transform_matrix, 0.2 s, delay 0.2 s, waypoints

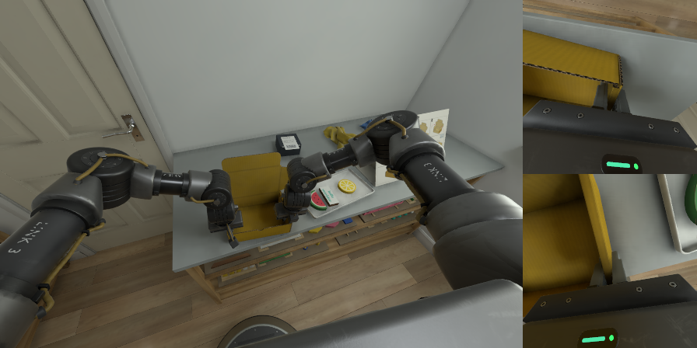R 493 -189 850, 21 0 -98, 2 -100 0, 9. L 485 41 853, 21 1 -98, -2 100 0, 9. Base. Head -11 46. Camera 129 -16 1513, 68 -13 -72, -19 -98 0
right matrix: 0.977 0.017 0.211 0.493 0.017 -1.000 0.004 -0.189 0.212 0.000 -0.977 0.850; gripper: 0.009
left matrix: -0.978 -0.019 0.206 0.485 -0.018 1.000 0.007 0.041 -0.206 0.003 -0.978 0.853; gripper: 0.009
base: 0.000 0.000 0.000
head: -0.195 0.807

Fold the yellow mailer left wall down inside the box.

right matrix: 0.977 0.025 0.211 0.502 0.025 -1.000 0.004 -0.213 0.211 0.001 -0.978 0.848; gripper: 0.004
left matrix: -0.978 -0.032 0.205 0.498 -0.032 0.999 0.002 0.016 -0.205 -0.005 -0.979 0.853; gripper: 0.004
